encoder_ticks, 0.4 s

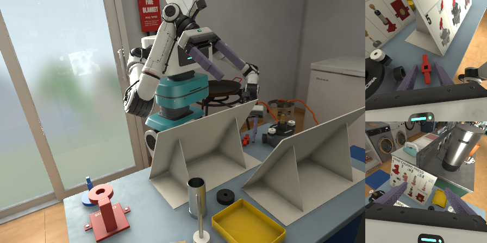R joints 65 37 -18 126 -129 115 37, 516 -237 414, 78 11 -62, 14 -99 0, 128. L joints 29 48 -60 119 -127 46 -7, 403 44 19, 29 -63 -72, -91 -42 0, 56. Torso joints 384. Base. Camera 936 -824 574, -68 61 -41, 69 72 -8
2787,2468,1847,3480,586,3359,2463,128,2377,2592,1362,3398,598,2574,1969,56,384,0,0,2048

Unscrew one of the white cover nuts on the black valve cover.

2786,2469,1847,3479,585,3359,2463,128,2438,2620,1382,3448,668,2667,1977,42,384,0,0,2048
